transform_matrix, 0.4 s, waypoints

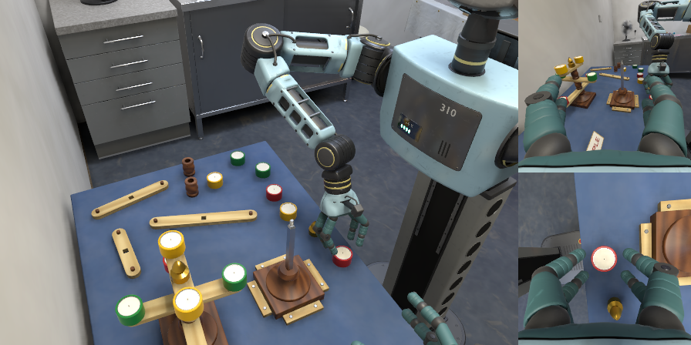R 314 0 59, 7 37 -93, 98 -18 0, 49, tips 19 -33 131, 19 32 131, -19 33 131, -19 -32 131. L 497 278 259, 16 -99 -7, -98 -15 -13, 112, tips 19 66 131, 19 -66 131, -19 -66 131, -19 66 131. Base. Camera 802 441 808, -39 -65 -65, -85 52 -1
right matrix: 0.165 0.984 0.067 0.314 0.913 -0.178 0.368 0.000 0.374 0.000 -0.927 0.059; gripper: 0.049; thumb: 0.019 -0.033 0.131; index: 0.019 0.032 0.131; middle: -0.019 0.033 0.131; ring: -0.019 -0.032 0.131
left matrix: -0.121 -0.980 0.156 0.497 -0.088 -0.146 -0.985 0.278 0.989 -0.133 -0.069 0.259; gripper: 0.112; thumb: 0.019 0.066 0.131; index: 0.019 -0.066 0.131; middle: -0.019 -0.066 0.131; ring: -0.019 0.066 0.131
base: 0.000 0.000 0.000

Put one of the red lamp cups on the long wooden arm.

right matrix: 0.165 0.984 0.066 0.314 0.913 -0.177 0.368 0.006 0.374 0.000 -0.927 0.023; index: 0.019 0.033 0.131; ring: -0.019 -0.033 0.131
left matrix: -0.121 -0.980 0.156 0.498 -0.089 -0.146 -0.985 0.278 0.989 -0.133 -0.070 0.259
